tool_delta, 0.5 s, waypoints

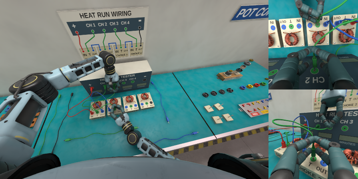R -132 541 262, -61 -2 79, 79 -2 61, 0, tips 19 -2 128, 19 6 131, -19 11 131, -19 -10 131. L -136 495 380, 3 99 -15, -99 1 -13, 0, tips 19 2 130, 19 -6 132, -19 -7 130, -19 15 131. Base. Head 0 53. Camera 630, 0 80 60, 100 0 0

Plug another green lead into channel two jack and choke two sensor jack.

R497499509500499501500t500532473i500453448m500450447r500550446 L494502510500500500500t500465468i500549443m500545451r500449450 B500500500 E500500
